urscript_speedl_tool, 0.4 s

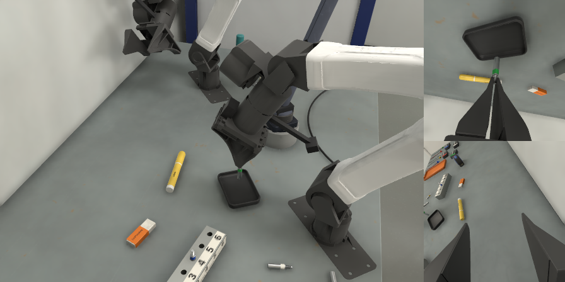R -187 444 921, -25 44 -86, -89 25 38, 75. L 60 524 581, -46 88 14, -26 2 -97, 4. Camera 613, 0 63 78, 100 0 0

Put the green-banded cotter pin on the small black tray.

speedl(in_tool([0.000, 0.000, 0.000, 0.00, 0.00, 0.00]), a=5) # right
rq_move(0) # right
speedl(in_tool([0.014, -0.032, 0.031, -0.04, -0.03, -0.10]), a=5) # left
rq_move(255) # left
